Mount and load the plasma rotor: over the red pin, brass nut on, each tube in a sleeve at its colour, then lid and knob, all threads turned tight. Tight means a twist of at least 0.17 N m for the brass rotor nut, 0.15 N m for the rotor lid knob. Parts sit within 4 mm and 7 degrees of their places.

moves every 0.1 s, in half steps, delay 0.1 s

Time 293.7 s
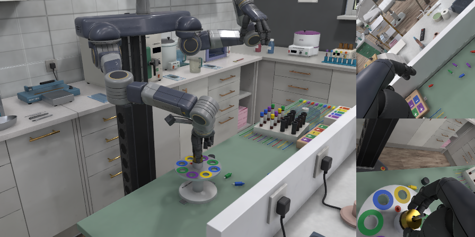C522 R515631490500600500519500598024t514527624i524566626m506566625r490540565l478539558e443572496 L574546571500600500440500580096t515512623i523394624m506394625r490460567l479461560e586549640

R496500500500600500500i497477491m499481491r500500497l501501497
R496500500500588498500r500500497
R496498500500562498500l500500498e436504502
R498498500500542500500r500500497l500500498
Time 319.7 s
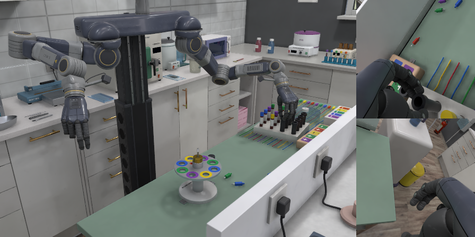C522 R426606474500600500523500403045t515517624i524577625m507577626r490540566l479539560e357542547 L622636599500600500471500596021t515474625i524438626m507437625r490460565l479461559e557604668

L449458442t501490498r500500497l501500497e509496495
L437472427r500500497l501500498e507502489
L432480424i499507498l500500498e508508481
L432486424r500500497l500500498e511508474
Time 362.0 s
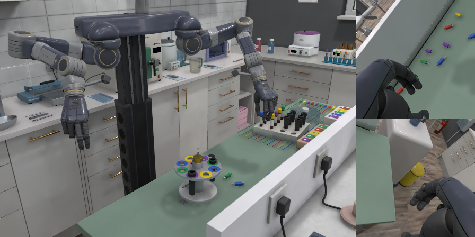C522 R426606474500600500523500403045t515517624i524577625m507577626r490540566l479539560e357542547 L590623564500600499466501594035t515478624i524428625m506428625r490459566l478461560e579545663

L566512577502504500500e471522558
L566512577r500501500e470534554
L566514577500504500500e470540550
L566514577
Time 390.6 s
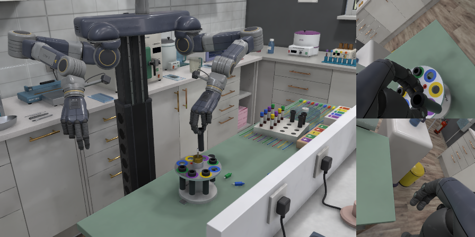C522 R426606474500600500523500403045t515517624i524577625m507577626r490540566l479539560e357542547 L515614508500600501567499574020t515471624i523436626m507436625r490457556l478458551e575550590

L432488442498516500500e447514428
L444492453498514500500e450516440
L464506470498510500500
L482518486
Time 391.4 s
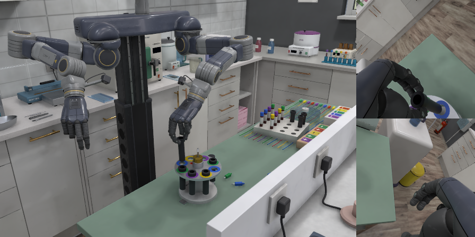C522 R426606474500600500523500403045t515517624i524577625m507577626r490540566l479539560e357542547 L501616496500600500575500566020t515471624i523436626m507436625r490457556l478458551e564554576

hold
hold
hold
L503498506
hold
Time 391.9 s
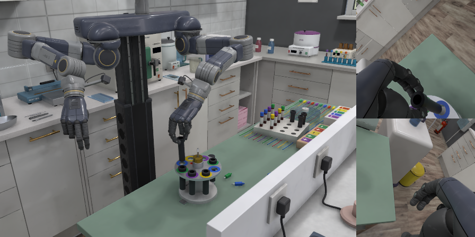C522 R426606474500600500523500403045t515517624i524577625m507577626r490540566l479539560e357542547 L501616496500600500575500566020t515471624i523436626m507436625r490457556l478458551e564554576

hold
hold
L500508504502502504500
L502520504503502508500
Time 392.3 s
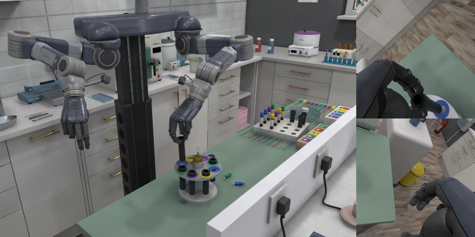C522 R426606474500600500523500403045t515517624i524577625m507577626r490540566l479539560e357542547 L501616496499600500575500566020t515471624i523436626m507436625r490457556l478458551e564556576

L504532503
L502542504
L500558502e494530497
L498568502e489536493
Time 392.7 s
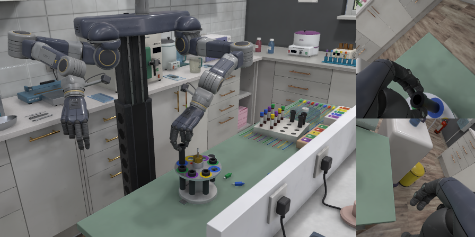C522 R426606474500600500523500403045t515517624i524577625m507577626r490540566l479539560e357542547 L502626496497600501575502566020t515471624i523436626m507436625r490457556l478458551e564562576

L500558502e492534497
L500542502t500491498i499506498m500503499e492528497
L500522502t500497500i500502500m500501500e494516497
Lt500501500i500499500m500499500e498502498
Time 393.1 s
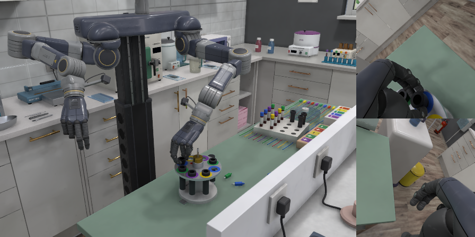C522 R426606474500600500523500403045t515517624i524577625m507577626r490540566l479539560e357541547 L502636496497600501575502566021t515472625i524436626m507436625r490457556l478458551e562568576

L500500504t500502500i500498500m500498500
Lt500503500i500496500m500497500
Lt500504500i500496500m500496500
Lt501505500i500494500m500495500r500500503l500501501
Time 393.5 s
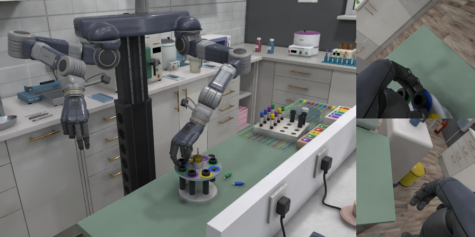C522 R426606474500600500523500403045t515517624i524577625m507577626r490540566l479539560e357542547 L502637496497600501575502566028t514475625i524432626m507433625r490457556l478458551e563568576

Lt501505500i500497500r500501504l501502505
L500494504r500502507l500501504
L503468506500498498500r500501504l500501503
L511444511500496496500i500498500m500498500r500499503l500500502
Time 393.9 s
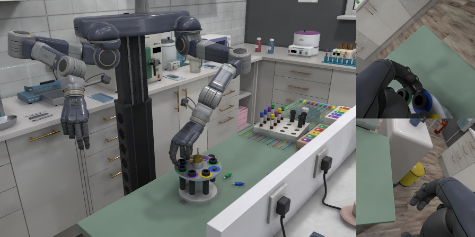C522 R426606474500600500523500403045t515517624i524577625m507577626r490540566l479539560e357542547 L502634496497600501575501566036t515480625i524429626m507429625r490459562l478460555e563566576

L536444532498490496500r500500502
L561460553498482498500r500500502l500500502e553452554
L576480563500478498500t500499500e555458568
L581496567500476500500r500500502l500500502e551474574
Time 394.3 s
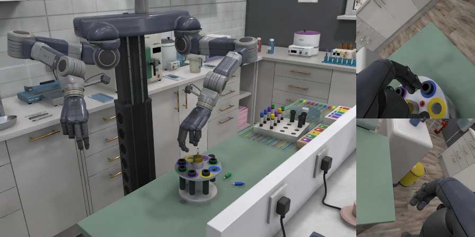C522 R426606474500600500523500403045t515517624i524577625m507577626r490540566l479539560e357542547 L514625505500600500566500575038t515480625i524427626m507427625r490459564l478460558e574556587

L583506566500476500500e546480579
L581506567502476500500r500501501l501500501e538480578
L581504567502478500500e532482581
L581504567500478500500e526484583
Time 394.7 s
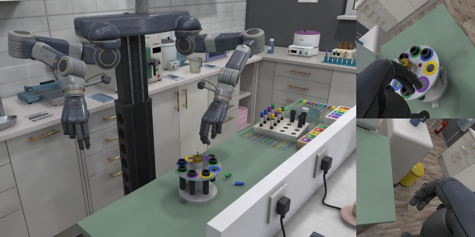C522 R426606474500600500523500403045t515517624i524577625m507577626r490540566l479539560e357541547 L532626520500600500551500586037t515479625i524427626m507427625r490460566l479460559e583551606

L581506567500476500500l500501501e520486584
L581504567500476500500e514488585
L583504566500476500500e508490584
L581506567500476500500e502492582
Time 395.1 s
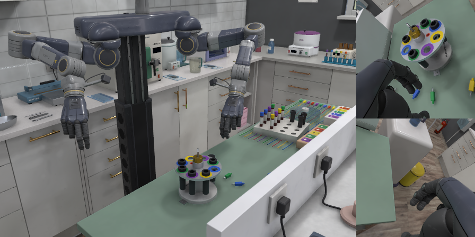C522 R426606474500600500523500403045t515517624i524577625m507577626r490540566l479539560e357542547 L551628534500600500534501594037t515479625i524427626m507427625r490460566l478461560e587548626

L581506567502476500500e498496581
L581504567502476500500e494500581
L581504567500476500500e489502578
L581506567500476500500e485504574
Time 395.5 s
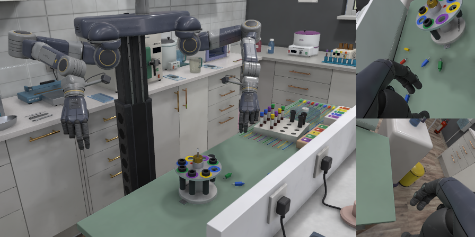C522 R426606474500600500523500403045t515517624i524577625m507577626r490540566l479539560e357541547 L569629549500600500516500599037t515479625i524427626m507427625r490460566l478461560e585547645

L580506565500478500500e482506569
L580504565500478500500
L581504567502476500500
L581504567502476500500e478508551
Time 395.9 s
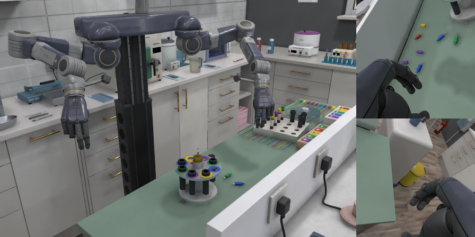C522 R426606474500600500523500403045t515517624i524577625m507577626r490540566l479539560e357542547 L587630563499600500498500600037t515479625i524427626m507427625r490460566l478461560e581550661

L580504565500476498500e478508547
L580506565500476498500e477510543
L580506565500476500500e480512535
L581504567500476500500
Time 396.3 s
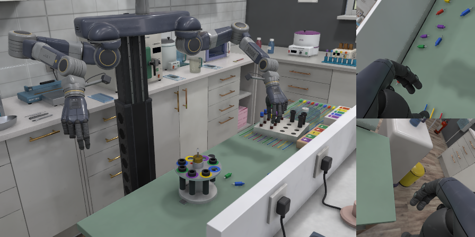C522 R426606474500600500523500403045t515517624i524577625m507577626r490540566l479539560e357542547 L606631578499600500479500598037t515479625i524427626m507427625r490460566l478461560e576552671

L581504567502476500500
L580504565502476500500e490514515
L580504565500476498500e492514513
L579504565500476498500e493514509
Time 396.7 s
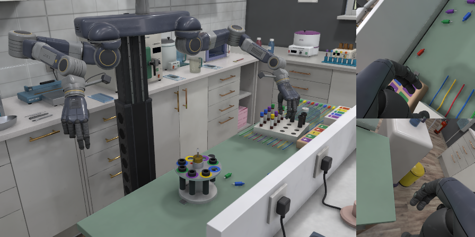C522 R426606474500600500523500403045t515517624i524577625m507577626r490540566l479539560e357542547 L624633592499600500461500592037t515479625i524427626m507427625r490460566l478461560e572556676

L579504565500476500500e498514502
L579504565500476500500e502516498
L570506558500480500500e505516493
L558506547502482498500
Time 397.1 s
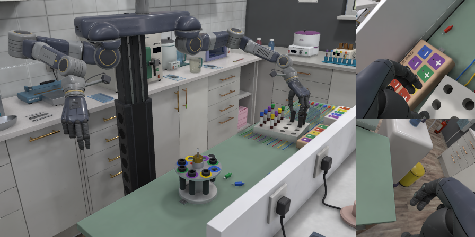C522 R426606474500600500523500403045t515517624i524577625m507577626r490540566l479539560e357542547 L640634605499600500447500585037t515479625i524427626m507427625r490460566l478461560e572559676

L538514532502488498500
L518522516500494498500
L505516507
hold
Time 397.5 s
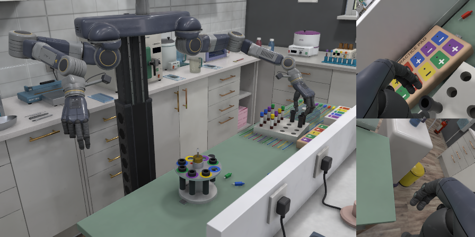C522 R426606474500600500523500403045t515517624i524577625m507577626r490540566l479539560e357542547 L647638610500600500441500581037t515479625i524427626m507427625r490460566l478461560e573564675

hold
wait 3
L496498500
L496498499
hold
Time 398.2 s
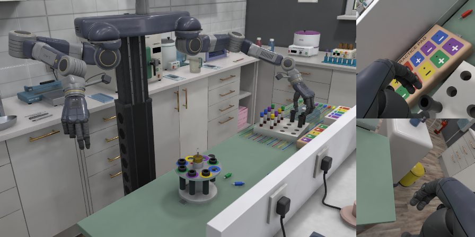C522 R426606474500600500523500403045t515517624i524577625m507577626r490540566l479539560e357542547 L647638610500600500441500580037t515479625i524427626m507427625r490460566l478461560e573563675

hold
L498514500
L498528500t500495500i500507500m500505500
L500528502
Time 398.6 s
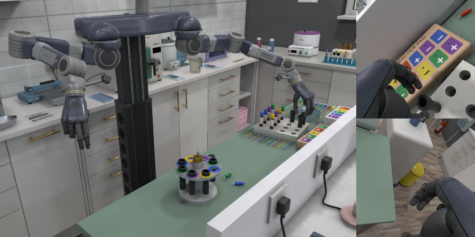C522 R426606474500600500523500403045t515517624i524577625m507577626r490540566l479539560e357542547 L647641610500600500441500581035t515478625i524428626m507428625r490460566l478461560e573566674

L500520502t500495500i500508499m500505500
L498510500500500500500t499495500i500508499m500506500
Lt499495500m500506500
Lt499500500i500501500m500506500
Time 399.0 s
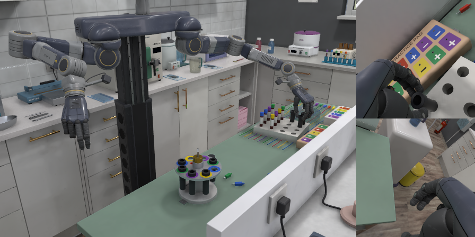C522 R426606474500600500523500403045t515517624i524577625m507577626r490540566l479539560e357542547 L647644610500600500441500580022t515473625i524437626m507435626r490460566l478461560e573568674

Lt500497499i500501499m500501499
L498494502t501492498i499503499m499502498r500500499l501499499
L498468502t501489497i499504499m499502498r500500497l501500497e500474504
L496440497m500504499l501500497e499454508
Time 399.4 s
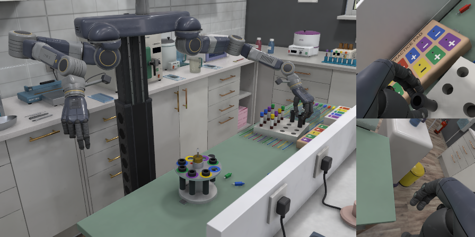C522 R426606474500600500523500403045t515517624i524577625m507577626r490540566l479539560e357542547 L647641610500600500441500580021t515472624i524437625m506435625r490460565l479461559e573565674

L473440473i499505499m500504499r500500497l501500497e501446506
L447454448r500500497l501500497e498444502
L433468434m500505498e503440494
L428480426t501491498i499506498r500500497l500500498e508442483
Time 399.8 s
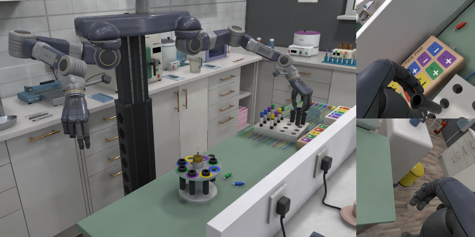C522 R426606474500600500523500403045t515517624i524577625m507577626r490540566l479539560e357542547 L638631600500600500441500580020t515472624i524437626m506435625r490460561l479461555e573553675

L426482424t501489498m500506498r500500497l500500498e512438470
L426484422t501489497i499506498l500500498e516432454
L426484424t501488497r500499498l500499498e516440450
L424484425e515470458
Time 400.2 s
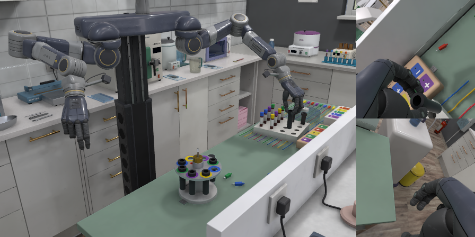C522 R426606474500600500523500403045t515517624i524577625m507577626r490540566l479539560e357541547 L621627583500600500441500581020t515472624i523438625m506436625r491460558l479461553e576538666

L424484425e516506470
L426484426r499499499l500499499e519520472
L428484426e521510459
L428484426e522504449
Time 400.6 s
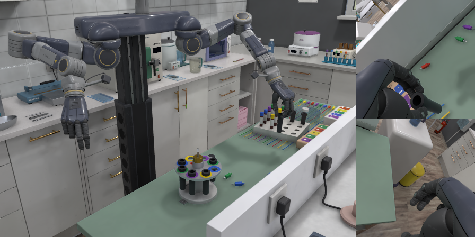C522 R426606474500600500523500403045t515517624i524577625m507577626r490540566l479539560e357541547 L605624566500600500441500581020t515472624i523438625m506436625r490459557l478459551e580539658

L426484424r500499499l500499499e524528449
L426484424e525536439
L428484426e521518427
Re502504498 L428484426e516504417
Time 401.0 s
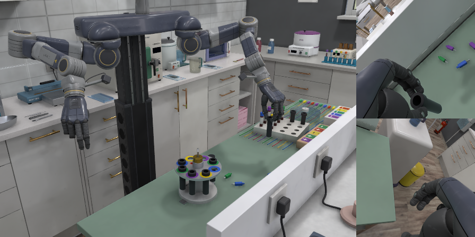C522 R426606474500600500523500403045t515517624i524577625m507577626r490540566l479539560e357541547 L589621549500600500441500580020t515472624i523438625m506436625r490458556l478458551e585544644

L426486426e509500408
L426484424e505502407
L426484426e498506405
L426484426e490502402
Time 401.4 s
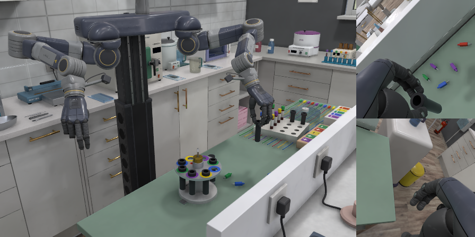C522 R426606474500600500523500403045t515517624i524577625m507577626r490540566l479539560e357542547 L572618531500600500441500580020t515472624i523438625m506436625r490458556l478458551e586545624

L428484426e482500401
L428484426e476502404
L426484426e468502405
L427484428e460504406
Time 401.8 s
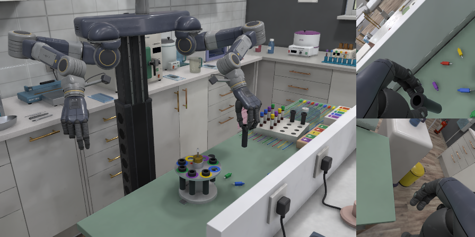C522 R426606474500600500523500403045t515517624i524577625m507577626r490540566l479539560e357542547 L556614514500600500441500580020t515472624i523438625m506436625r490458556l478458551e581545602

L429484428e455502413
L429484428e447504414
L428482426e442506419
L431486428e436508423
